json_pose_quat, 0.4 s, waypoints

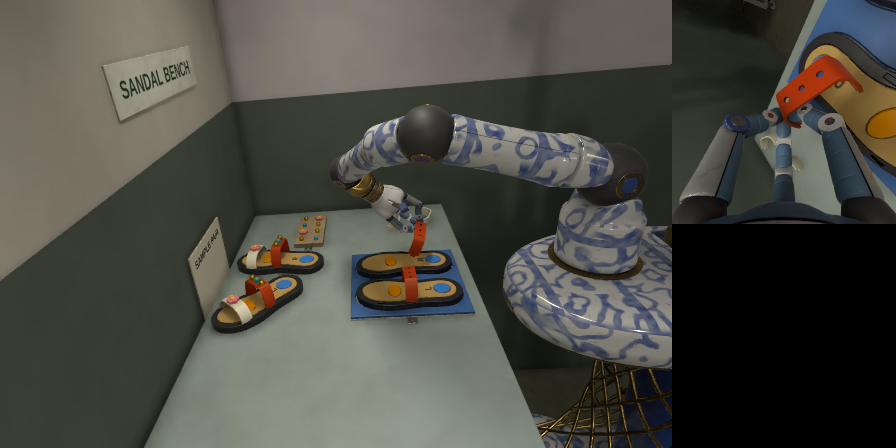R 364 -288 118, -69 -21 -69, 72 -12 -68, 0, tips 0 -7 145, 9 5 146, -6 3 146. Base. Camera 488 747 638, 8 -89 -44, -100 -4 -9
{"arm": {"position": [0.364, -0.288, 0.118], "rotation": [0.178, -0.660, -0.640, 0.351], "gripper": 0.000, "thumb": [0.000, -0.007, 0.145], "index": [0.009, 0.005, 0.146], "middle": [-0.006, 0.003, 0.146]}, "base": [0.000, 0.000, 0.000]}

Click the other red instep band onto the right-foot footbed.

{"arm": {"position": [0.380, -0.255, 0.096], "rotation": [0.348, -0.509, -0.714, 0.330], "gripper": 0.005, "thumb": [0.000, 0.006, 0.137], "index": [-0.011, -0.006, 0.132], "middle": [0.013, -0.004, 0.134]}, "base": [-0.001, 0.000, 0.000]}
